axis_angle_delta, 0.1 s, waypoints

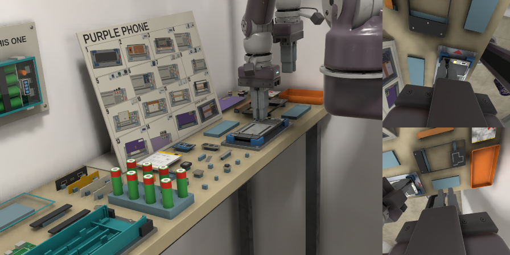R 370 -256 127, -1 0 -100, 0 -100 0, 12. L 388 -111 36, 0 0 -100, -100 -2 0, 7. Base. Camera -137 954 394, 54 -78 -31, -83 -55 -7

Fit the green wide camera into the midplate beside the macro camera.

right position: 0.0 0.0 0.1; rotation: -0.38 -0.11 -0.92 0.9
left position: 0.0 0.0 0.1; rotation: 0.27 -0.36 -0.89 0.5; gripper: 1.7
base: 0.0 0.0 0.0
